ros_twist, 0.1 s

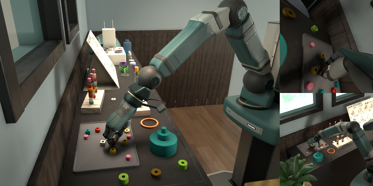R 693 70 24, 18 -29 -94, 86 52 0, 3, tips 15 34 124, 16 61 125, 7 43 71. Base. Camera 802 690 454, -28 -88 -39, -95 31 0

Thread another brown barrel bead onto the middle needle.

twist: {linear: {x: -0.023, y: -0.040, z: 0.111}, angular: {x: 0.00, y: 0.01, z: -0.08}}
gripper: {position: 0.000}
thumb: {thumb_x: 0.000, thumb_y: 0.000, thumb_z: 0.000}
index: {index_x: 0.000, index_y: 0.000, index_z: 0.000}
middle: {middle_x: 0.000, middle_y: 0.000, middle_z: 0.000}
cmd_vel: {linear: {x: 0.000, y: 0.000}, angular: {z: 0.00}}
